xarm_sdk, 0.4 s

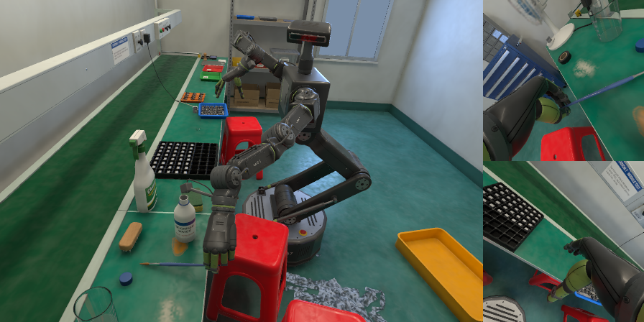R 360 26 208, 0 0 -100, 100 0 0, 96, tips 15 -12 123, 21 106 124, 4 106 125, -13 107 122, -28 104 102. L 381 863 48, -3 10 -99, -12 -99 -10, 0, tips 15 -39 124, 23 -53 125, 6 -52 125, -10 -41 61, -21 -40 55. Camera 357 1353 653, -5 -86 -52, -100 2 6
right.set_servo_cartesian([359.9, 26.4, 208.5, -179.9, 0.0, 90.0])
right.set_gripper_position(850)
right.move_thumb(14.9, -12.0, 123.1)
right.move_index(21.1, 105.6, 124.2)
right.move_middle(3.9, 106.3, 125.3)
right.move_ring(-12.6, 106.7, 121.6)
right.move_little(-28.2, 104.3, 102.2)
left.set_servo_cartesian([381.4, 863.4, 47.6, -174.3, 2.5, -6.9])
left.set_gripper_position(0)
left.move_thumb(14.9, -39.3, 124.1)
left.move_index(23.2, -53.2, 125.0)
left.move_middle(6.3, -52.4, 124.7)
left.move_ring(-9.8, -41.0, 61.0)
left.move_little(-21.3, -40.3, 54.8)

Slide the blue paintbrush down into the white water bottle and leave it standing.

right.set_servo_cartesian([359.7, 26.6, 208.5, -180.0, 0.0, 90.0])
left.set_servo_cartesian([360.3, 865.2, 32.6, -174.2, -0.4, -6.8])
left.move_thumb(15.3, -41.8, 123.4)
left.move_index(22.7, -51.1, 124.3)
left.move_middle(6.2, -51.4, 124.2)
left.move_ring(-10.0, -40.3, 61.4)
left.move_little(-21.0, -40.3, 54.7)
